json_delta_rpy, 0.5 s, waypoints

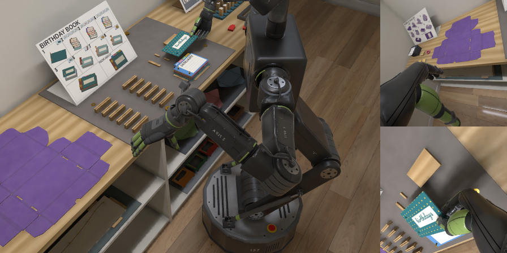R 311 -492 898, 53 79 -30, -1 -35 -94, 0, tips 17 41 124, 21 54 126, 5 50 125, -12 46 121, -28 49 109. L 401 389 1099, 0 0 -100, -100 0 0, 96, tips 15 12 123, 21 -106 124, 4 -106 125, -13 -107 122, -28 -104 102. Base. Camera 274 1145 1990, 2 -69 -73, -100 -2 -2

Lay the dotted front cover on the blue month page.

{"right": {"position": {"x": -37.3, "y": 72.2, "z": -5.4}, "rotation": {"roll": -5.0, "pitch": -3.0, "yaw": 4.0}, "thumb": {"thumb_x": -1.0, "thumb_y": 30.0, "thumb_z": -16.0}, "index": {"index_x": -1.5, "index_y": -22.3, "index_z": -10.2}, "middle": {"middle_x": 0.4, "middle_y": -8.9, "middle_z": -4.6}, "ring": {"ring_x": 0.3, "ring_y": -1.4, "ring_z": -0.8}, "little": {"little_x": 0.1, "little_y": 0.0, "little_z": 0.0}}, "left": {"position": {"x": 0.0, "y": 0.2, "z": 0.0}}, "base": {"forward": 0.0, "left": 0.2, "turn_left": 0.0}}
